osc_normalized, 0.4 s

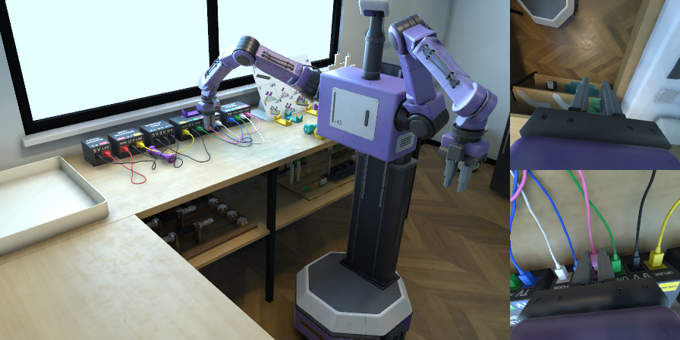R 256 -709 54, 0 -4 -100, 100 0 0, 15. L 330 486 276, 0 0 -100, 0 100 0, 24. Base. Camera 1337 915 801, -57 -69 -45, -77 64 0

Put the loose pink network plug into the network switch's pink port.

[0.001, -0.127, 0.005, 0.000, 0.000, 0.000, 1.00, 0.000, 0.000, 0.000, 0.000, 0.000, 0.000, 0.49, 0.000, 0.000, 0.000]
